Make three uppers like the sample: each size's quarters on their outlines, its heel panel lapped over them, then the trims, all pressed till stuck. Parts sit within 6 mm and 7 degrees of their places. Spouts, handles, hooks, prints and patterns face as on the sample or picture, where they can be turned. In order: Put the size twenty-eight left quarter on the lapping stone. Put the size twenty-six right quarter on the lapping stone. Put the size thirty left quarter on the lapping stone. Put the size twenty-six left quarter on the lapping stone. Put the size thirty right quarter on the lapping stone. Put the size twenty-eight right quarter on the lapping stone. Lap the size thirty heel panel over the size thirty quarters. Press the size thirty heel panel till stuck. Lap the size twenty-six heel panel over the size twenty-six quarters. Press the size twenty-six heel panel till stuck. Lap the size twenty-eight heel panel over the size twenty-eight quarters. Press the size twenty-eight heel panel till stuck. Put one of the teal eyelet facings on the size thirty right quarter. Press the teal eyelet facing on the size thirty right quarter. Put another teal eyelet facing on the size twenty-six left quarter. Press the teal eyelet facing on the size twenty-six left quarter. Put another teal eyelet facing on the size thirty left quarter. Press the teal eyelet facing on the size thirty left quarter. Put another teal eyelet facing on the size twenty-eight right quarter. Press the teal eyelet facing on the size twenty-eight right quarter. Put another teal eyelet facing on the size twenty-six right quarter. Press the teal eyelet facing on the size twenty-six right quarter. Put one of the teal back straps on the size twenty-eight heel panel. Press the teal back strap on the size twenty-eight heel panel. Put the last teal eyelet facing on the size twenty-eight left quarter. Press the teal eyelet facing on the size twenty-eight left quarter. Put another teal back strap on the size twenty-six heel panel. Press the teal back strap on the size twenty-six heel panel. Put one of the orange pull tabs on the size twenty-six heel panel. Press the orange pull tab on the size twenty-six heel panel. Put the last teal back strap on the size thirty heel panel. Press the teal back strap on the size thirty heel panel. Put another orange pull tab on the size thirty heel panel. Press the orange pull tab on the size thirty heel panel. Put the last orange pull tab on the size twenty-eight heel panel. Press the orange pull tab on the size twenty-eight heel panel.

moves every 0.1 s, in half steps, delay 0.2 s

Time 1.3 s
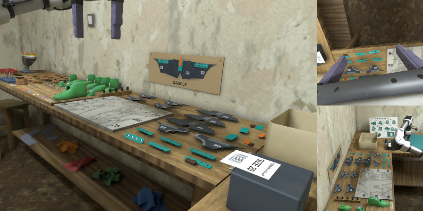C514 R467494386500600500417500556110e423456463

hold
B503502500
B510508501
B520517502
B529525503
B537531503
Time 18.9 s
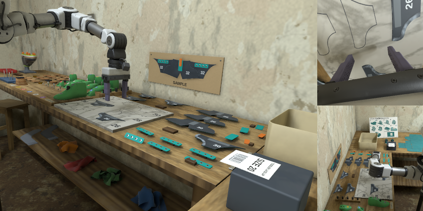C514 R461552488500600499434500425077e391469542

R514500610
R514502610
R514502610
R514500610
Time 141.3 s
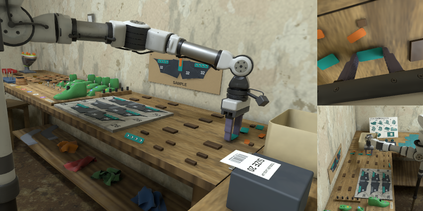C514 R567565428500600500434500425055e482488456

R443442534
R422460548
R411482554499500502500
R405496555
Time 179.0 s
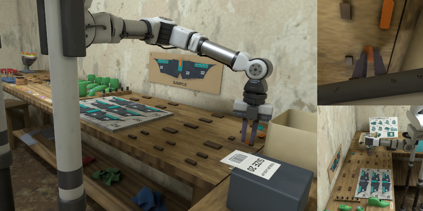C514 R578567424500600500592500460015e505483471

hold
R499480502
R495454505
R479434520500502500500
R458430536500504500500
R438450554500506500500
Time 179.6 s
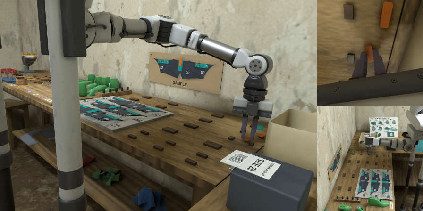C514 R578562425500600500592500460015e504480472

R425476568501508502500
R420492572499508502500
R418498572498508501500
R418500570500508500500e403496539
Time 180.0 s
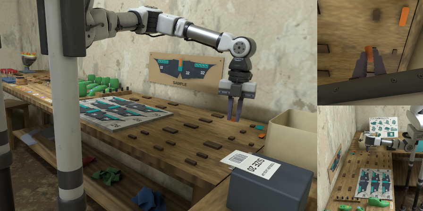C514 R566552436501600500590500456015e489472481

R415500567501508502500
R411500562501506502500
R408500557500506500500
R404500549500508500500
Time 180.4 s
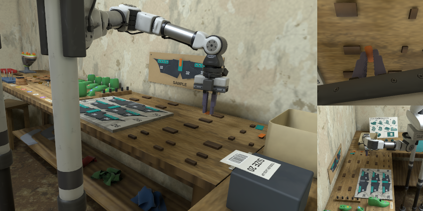C514 R548551451500600500587500451015e468471490

R400500544501508502500
R399500538501506502500
R397500534498506501500
R396500531498506501500
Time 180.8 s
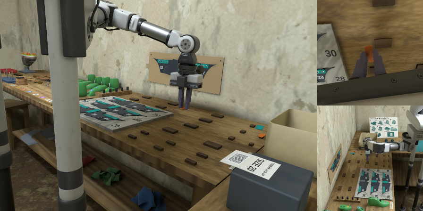C514 R524551463500600500584500446015e438467492

R395500527501506502500
R394500523501506502500e384492463
R393500519500506500500e385498453
R392500515500506500500
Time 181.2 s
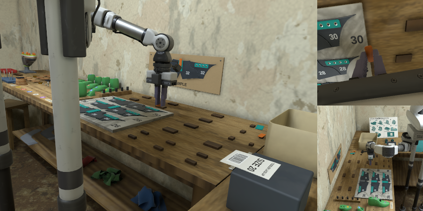C514 R504551469500600500582500443015e420465488

R392500515
R392500515501504502500
R392500513501506502500
R392500513500506500500
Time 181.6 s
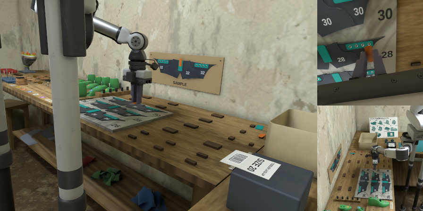C514 R478551473501600500579500439015e389463470

R394502513498506501500
R398508514
R408518513501504502500
R436530507
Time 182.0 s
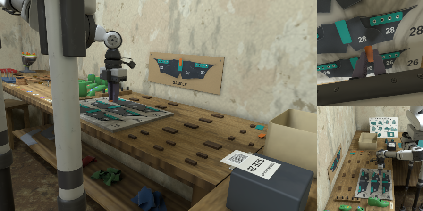C514 R454552476500600500577499436015e371461449

R468536505500502500500
R490524503
hold
hold
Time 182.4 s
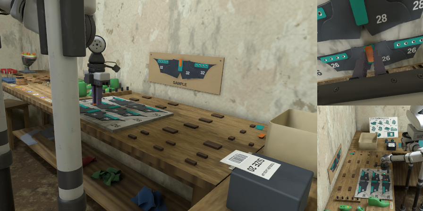C514 R443557477500600500575500434015e367463442

R502500499
hold
R500506500
R499514498
